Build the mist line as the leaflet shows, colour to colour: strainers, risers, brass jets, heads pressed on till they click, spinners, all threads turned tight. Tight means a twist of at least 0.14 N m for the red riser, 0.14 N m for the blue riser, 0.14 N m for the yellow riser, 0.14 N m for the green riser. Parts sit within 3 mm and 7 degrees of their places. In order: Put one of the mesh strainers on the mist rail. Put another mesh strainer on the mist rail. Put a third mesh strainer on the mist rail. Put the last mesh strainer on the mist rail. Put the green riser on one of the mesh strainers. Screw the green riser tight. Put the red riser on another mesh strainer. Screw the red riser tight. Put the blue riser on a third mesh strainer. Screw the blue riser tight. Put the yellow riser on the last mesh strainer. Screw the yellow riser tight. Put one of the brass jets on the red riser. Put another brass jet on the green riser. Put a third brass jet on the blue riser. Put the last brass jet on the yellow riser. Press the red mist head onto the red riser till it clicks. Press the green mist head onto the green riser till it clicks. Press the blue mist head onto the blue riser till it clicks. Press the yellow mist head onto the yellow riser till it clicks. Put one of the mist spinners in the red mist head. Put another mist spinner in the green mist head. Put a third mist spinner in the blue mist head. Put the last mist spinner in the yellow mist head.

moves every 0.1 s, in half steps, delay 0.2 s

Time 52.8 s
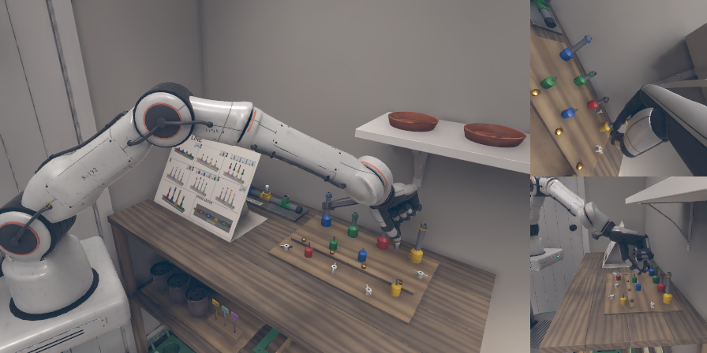C524 R595632435547588498534484593000t523555673i525576675m508562599r486557589l470556580e461545395

R524526548m500500503r500500502l501500502
R526526549500502500500
R528526549500504500500l500500501
R527524545500508500500
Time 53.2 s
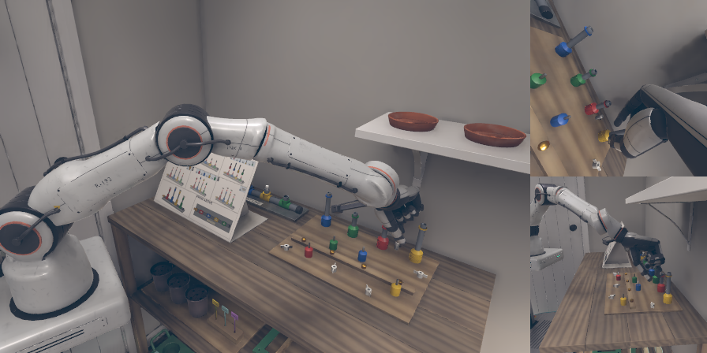C524 R601638444547588499532484593009t521545677i523588678m508562605r486557593l470556584e467556400

R525520538500510498500
R520514531500510498500
R513510523500508498500
R507504516500506498500
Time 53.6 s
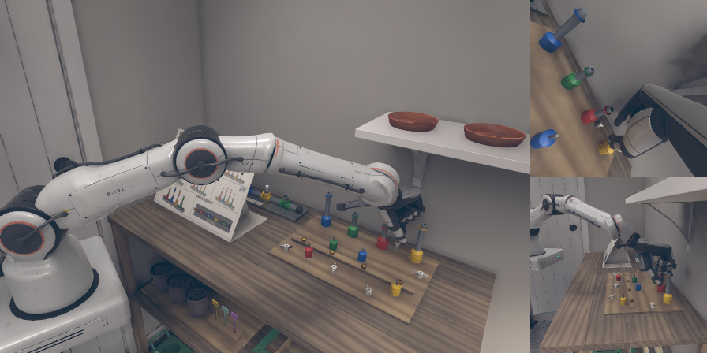C524 R607644453546589496538485591009t521544677i523588678m508562605r486557594l470556585e471567405

R503500507
hold
hold
hold
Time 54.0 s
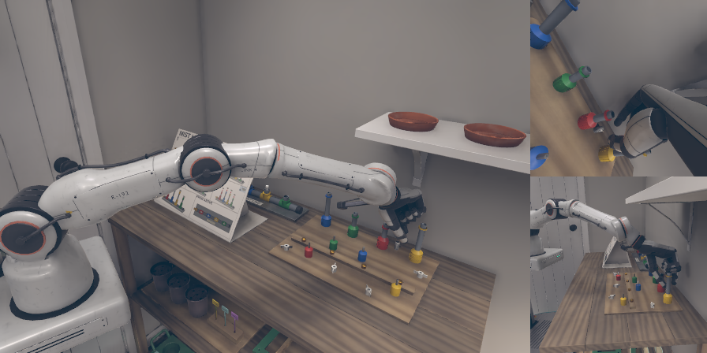C524 R609645456546589494541485590009t521544677i523588678m508562605r486557594l470556585e471569406

hold
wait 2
R487518503
R479538510
R481542510
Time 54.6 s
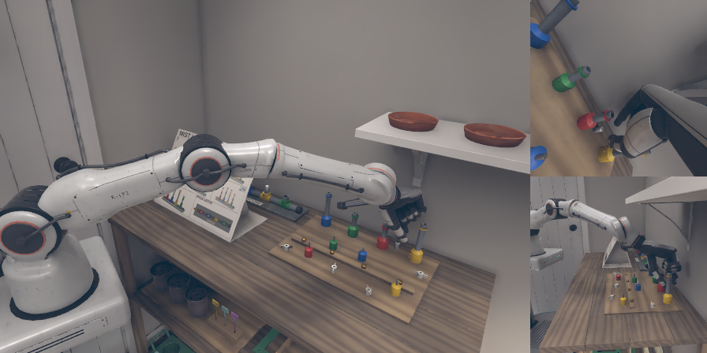C524 R609646456546588494541485590009t521544677i523588678m508562605r486557594l470556585e471569406

R489530506
R494516501
hold
hold
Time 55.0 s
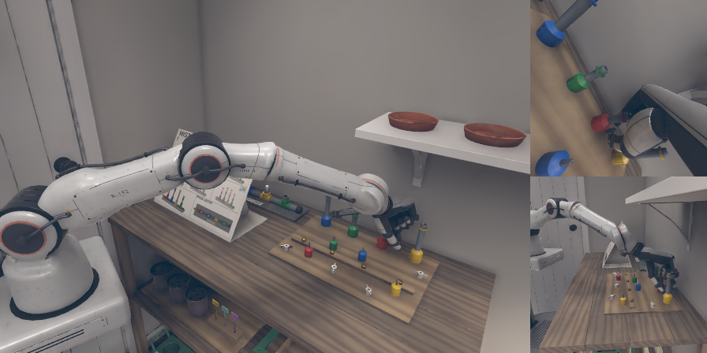C524 R606654457546589494541485590009t521544677i523588678m508562605r486557594l470556585e470568407

hold
hold
hold
R498496500
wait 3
Rt500506500i500495500
hold
Rt500506500i500494500
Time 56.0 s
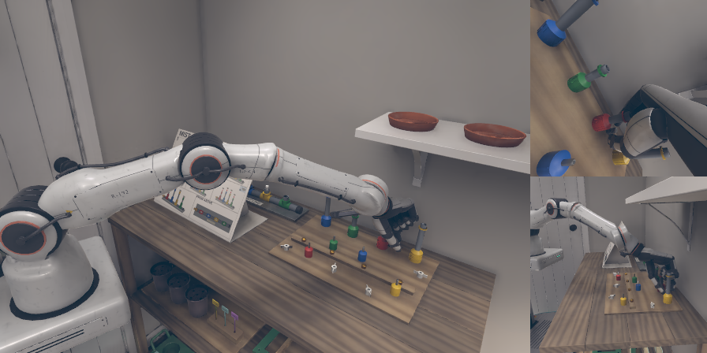C524 R606654457546589494541485590009t521544677i523588678m508562605r486557594l470556585e470568407

Rt500505500i500494500
Rt500505500i500494500
Rt500502499i500497499m501500500
Rt501506497i501494497m501500496r500501497l501500497
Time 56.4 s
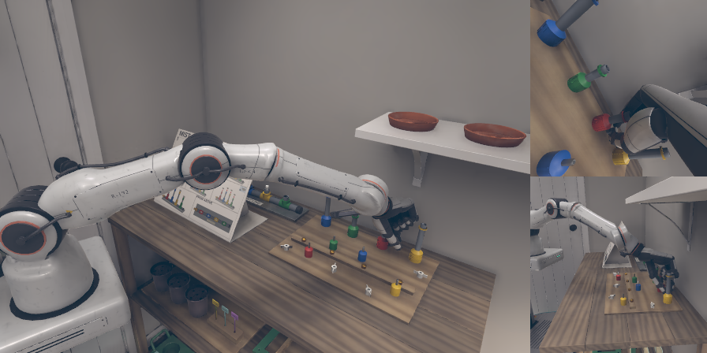C524 R606654457546589494541485590000t521551677i523582679m508562605r486557594l470556585e470568407

Rr500500496
R497486497t501508498i501493498m500500495r500500496l501501496
R495466493502498500500m500500495r500500496l501501496
R491446476502494502500
